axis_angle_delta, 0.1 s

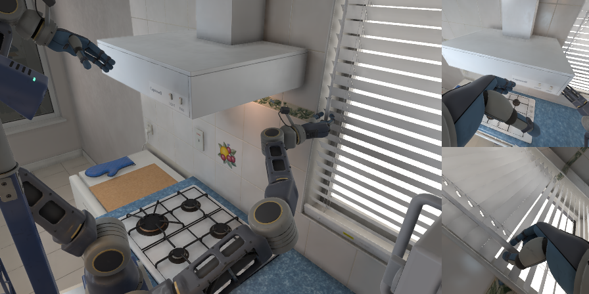R 938 102 649, 87 45 21, 46 -89 0, 9, tips 13 25 104, 13 55 105, 5 38 53, -8 36 47. L 285 260 859, 48 -59 -64, -67 -73 17, 81, tips 13 10 103, 18 -89 104, 3 -89 105, -11 -90 102. Camera 151 -556 1041, 45 76 -47, 86 -50 1

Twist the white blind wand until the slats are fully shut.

right position: 0.0 -0.2 0.0; rotation: 0.00 0.00 1.00 15.5; gripper: 1.1; thumb: 0.0 -0.2 0.0; index: 0.0 0.1 0.1; middle: 0.0 0.0 0.5; ring: 0.0 -0.1 0.4
left position: 0.0 0.0 0.0; rotation: 0.42 -0.85 0.32 0.1
